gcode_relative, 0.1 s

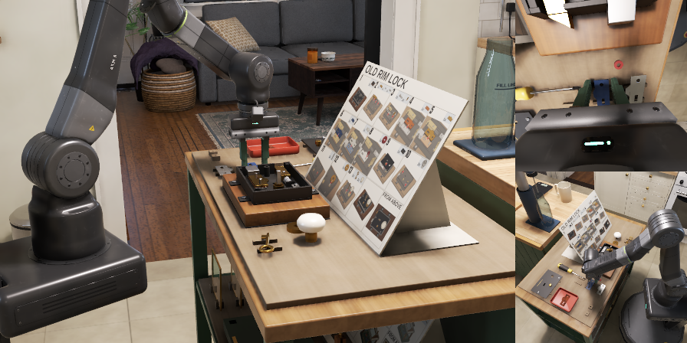R 511 -37 36, 0 0 -100, -91 42 0, 37. Base. Camera -429 -1302 542, 57 76 -31, 80 -61 -2

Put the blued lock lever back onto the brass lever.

G91 G1 X-0.3 Y0.3 Z-0.9 A0.0 B0.1 C0.0 S36.5
